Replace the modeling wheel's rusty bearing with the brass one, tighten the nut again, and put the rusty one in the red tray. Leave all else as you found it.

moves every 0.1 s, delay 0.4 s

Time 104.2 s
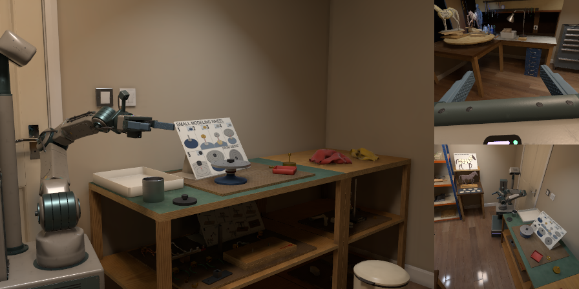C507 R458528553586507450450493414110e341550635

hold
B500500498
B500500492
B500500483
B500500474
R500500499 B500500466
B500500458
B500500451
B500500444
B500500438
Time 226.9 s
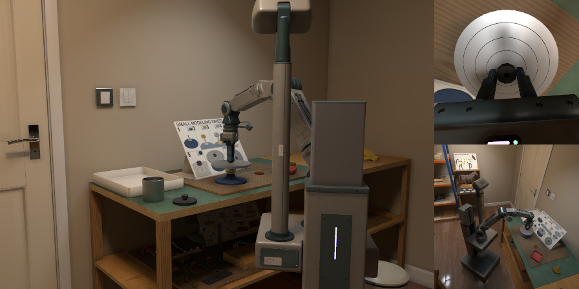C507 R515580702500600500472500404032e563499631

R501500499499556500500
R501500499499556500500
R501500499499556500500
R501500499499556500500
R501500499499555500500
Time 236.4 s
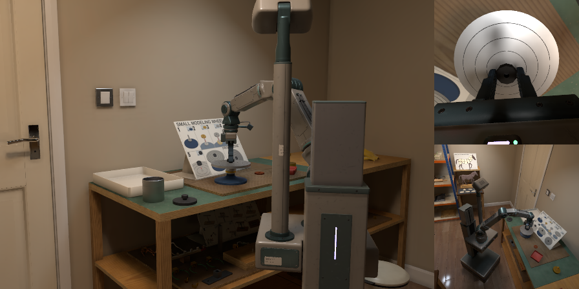C507 R515581702500600500490500400032e565500632

R501500499500556500500
R500500499500556500500
R500500499500556500500
R500500499500555500500
R501500499500555500500
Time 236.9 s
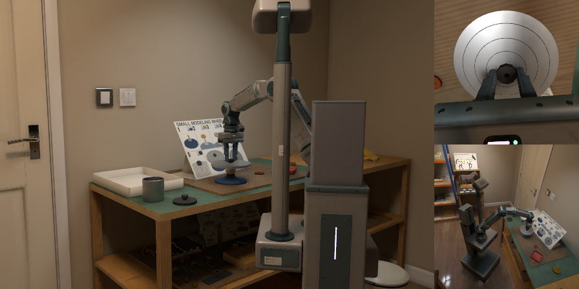C507 R515581702500600500417500444032e560499629

R501500499500556501500
R501500499499556501500
R500500499499556500500
R500500499500556500500e487503493
R500500499500556500500
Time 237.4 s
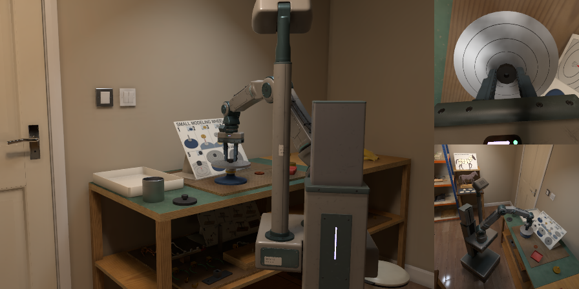C507 R515581702500600500412500547032e555499626

R501500499499556500500
R501500499500556501500
R501501499500556500500
R501501499499558500500
R500501499498555500500
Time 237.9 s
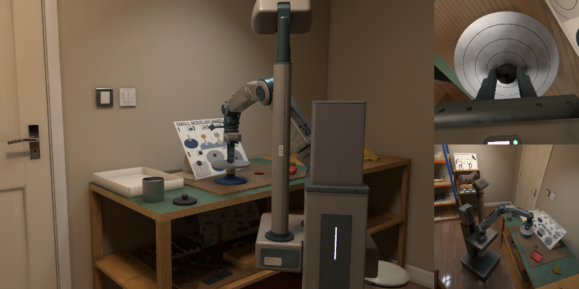C507 R515581702500600500480500598032e549500623

R500501499499544500500
R500501499500535500500
R500501499500530500500e489504496
R500501500499526500500e480510493
R500501500499517500500
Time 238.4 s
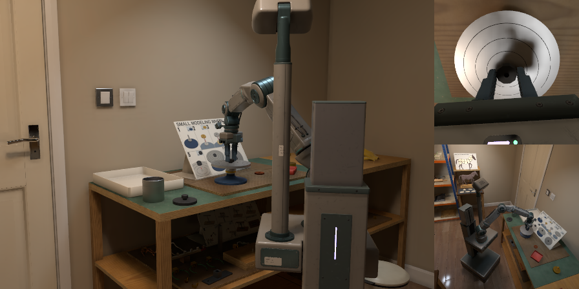C507 R515581702500600500568500573034e544501620

hold
hold
R500501500500502500517
hold
hold
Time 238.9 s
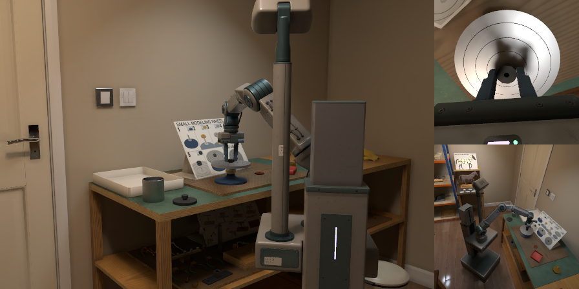C507 R515581701500600500594500534033e538504617

hold
hold
hold
R500497500
R500490500e498500498
R502482502501500501500e500498497
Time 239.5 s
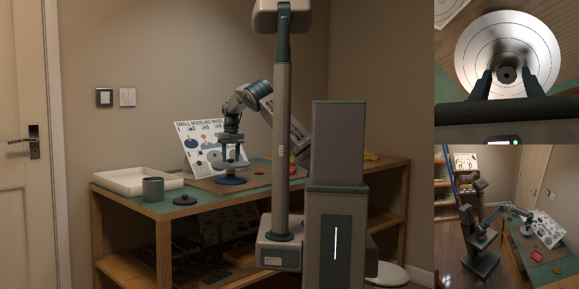C507 R515581701500600500595500532049e537504617

R509479510504498503500
R518481520508497505500
R528487531510496506500
R532493537511495506514
R535498540511495506500
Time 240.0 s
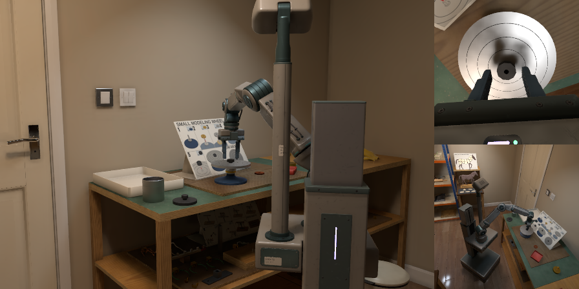C507 R515576702499600501595500532049e537504617

R536501540511496506500
R536502540512496505500
R535504540512496505500
R533509539513495506500
R531517537514495506500
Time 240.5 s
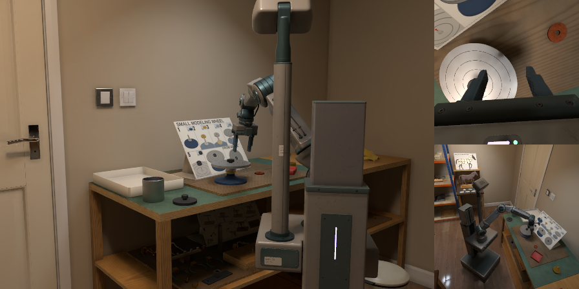C507 R530572719488598518592504540063e546501620

R526526530514495506500
R519531523513496506500
R511532515512496505500
R506531509510497503500
R502526504507498502500
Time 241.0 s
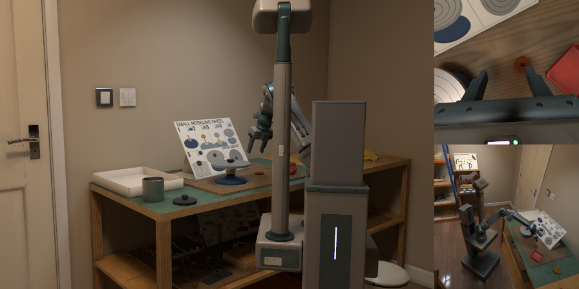C507 R546576737478591535588503547063e557502630

R501520502505499502500
R500511501
R500504500
hold
hold
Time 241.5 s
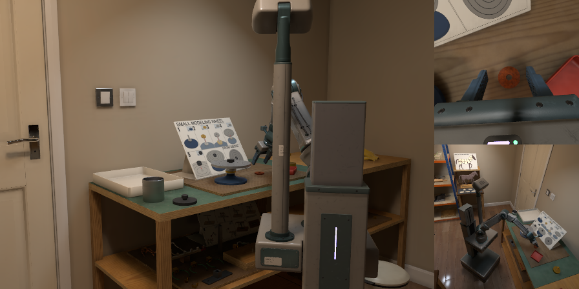C507 R552592744469581549585500553063e565503636

R500506501
R500513501
R500519501
R500519501
R501516501e499507507
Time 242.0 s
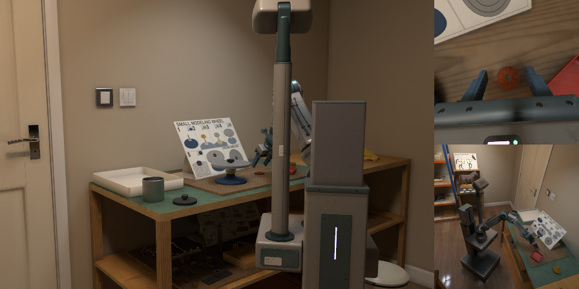C507 R552594744468580551584500553063e567504637

R500512500e499505505
Re499503502
R500503500
hold
hold
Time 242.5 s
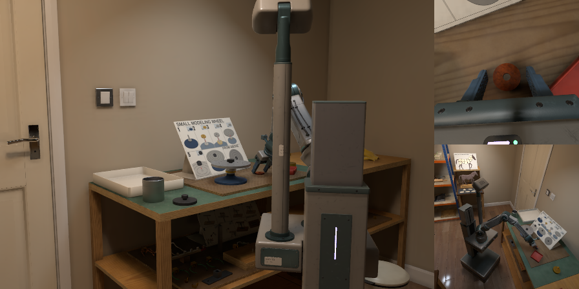C507 R552603745468580551585500553063e567507641

R500502500500500500460
R500502500500500500460
R499502500499499501460
R499502500499500500490
R499499500500500500490
R499494500500500500490
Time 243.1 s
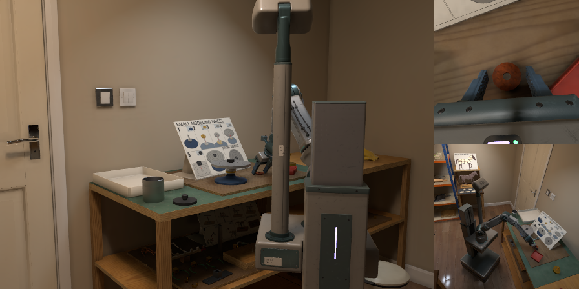C507 R552603745468580551585499553049e567507641

R503484501499503501500
R510473502499509500500
R520470504499514499500
R532474507499518499500
R543483511499519500500
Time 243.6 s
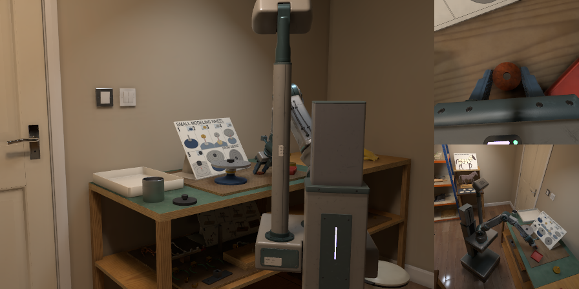C507 R552603745468580551584500554047e567507641

R549489512500519500500
R548495512500517500500
R543498510501515500500
R535503509501514500500
R527506506501512500500
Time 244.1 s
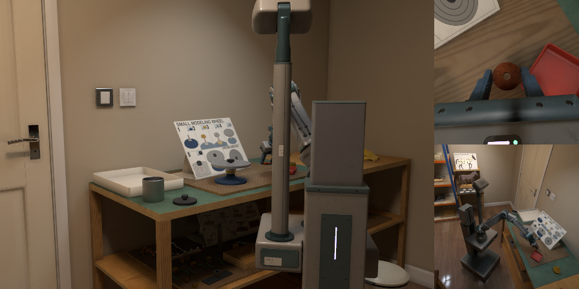C507 R564591748481581556595500532047e564504636

R516507504501508500500
R508504502501504500500
hold
hold
hold
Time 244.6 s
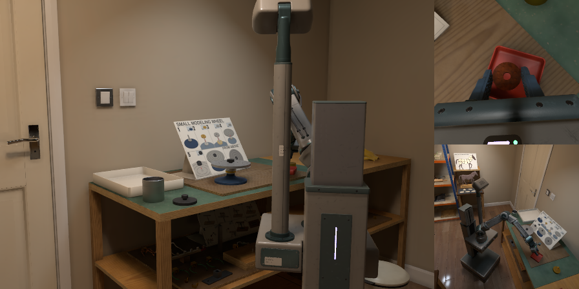C507 R584591753496580559600500506047e564507640

R499506505
R498512510
R498520509
R499521503
R500519500
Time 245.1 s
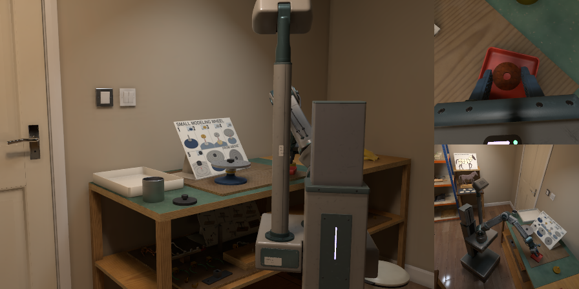C507 R586592753498580560600500502047e564508640

R500514500
R500508500
hold
hold
R500501499500500500510
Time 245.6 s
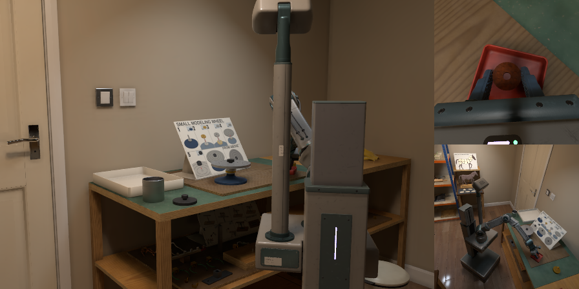C507 R585601756498580560600500502047e565513645

R500501499500500500508
R500500500
R500495500
R500489500
R500482500
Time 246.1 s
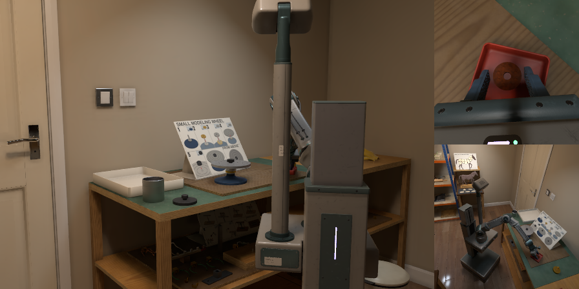C507 R585602756499580561600500503057e565513645

R500478500
R500469499
R500460496e492489487
R500454489
R501453482
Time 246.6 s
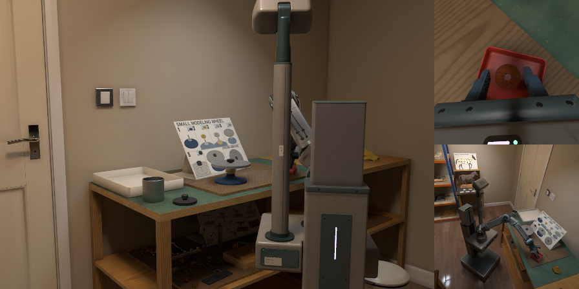C507 R585597756499580560600500503055e564512644

R502458474
R502466469499500500525
R501476467
R501483468
R500489472
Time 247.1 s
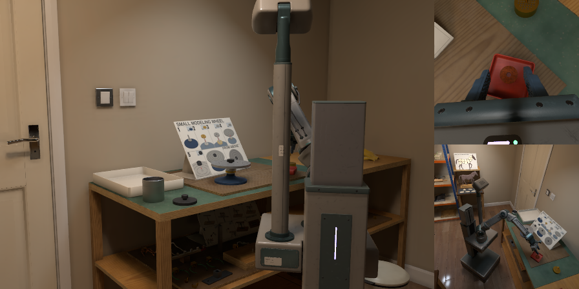C507 R585576751499579561600500503055e562504636

R500493478
R500496488
R501499496
hold
hold
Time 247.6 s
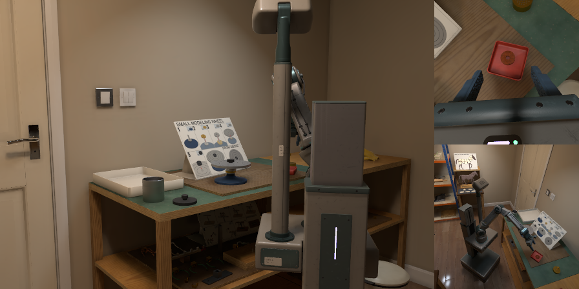C507 R586566737499580560600500503080e563492620

hold
hold
hold
hold
hold
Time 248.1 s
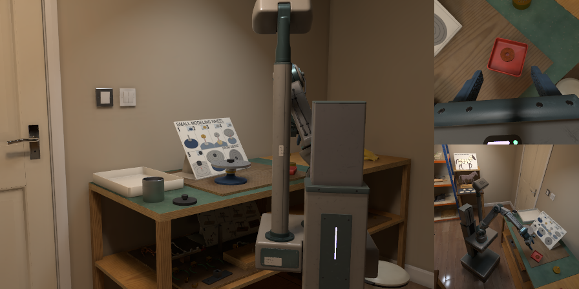C507 R586565734499580560600500503080e564491617

hold
hold
hold
hold
hold
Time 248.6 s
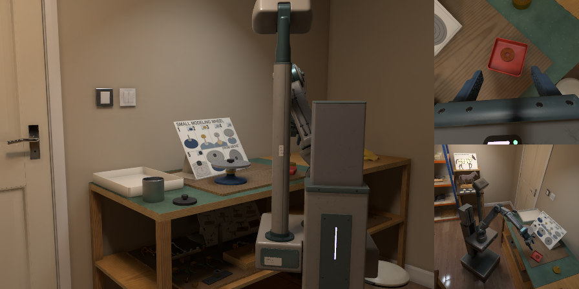C507 R586565734499580560600500503080e564491617

done
